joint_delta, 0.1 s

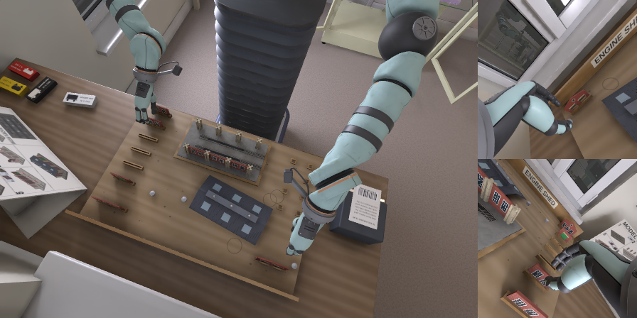R joints 31 52 -67 99 22 -60 96, 441 -236 81, 7 0 -100, 100 -1 7, 22, tips 13 22 104, 17 56 105, 3 57 105. L joints 61 29 -66 35 70 -40 37, 661 253 148, 0 0 -100, -100 0 0, 20, tips 13 -17 104, 13 -62 106, 6 -36 62. Torso joints 385. Base. Camera 770 132 758, -39 -9 -92, -33 94 4

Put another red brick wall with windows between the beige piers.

R499500499498496506497501t500500500i500500500m500500500 L500501500502499500502501t500500500i500500500m500500499 B500500500
